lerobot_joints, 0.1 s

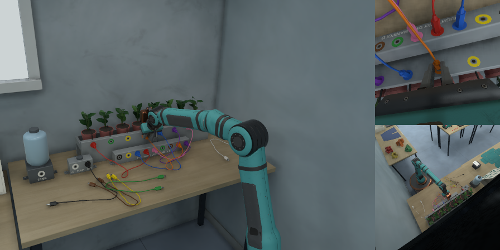R joints -2 13 92 -12 37 19, 923 -4 119, 62 -11 -77, 18 98 1, 16. Camera -440 917 910, 68 -61 -40, -65 -76 5
{"j1.pos": -1.6, "j2.pos": 12.9, "j3.pos": 91.5, "j4.pos": -11.8, "j5.pos": 37.2, "j6.pos": 18.7, "grip.pos": 15}

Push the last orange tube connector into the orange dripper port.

{"j1.pos": -1.4, "j2.pos": 14.0, "j3.pos": 90.5, "j4.pos": -12.6, "j5.pos": 35.5, "j6.pos": 19.3, "grip.pos": 0}
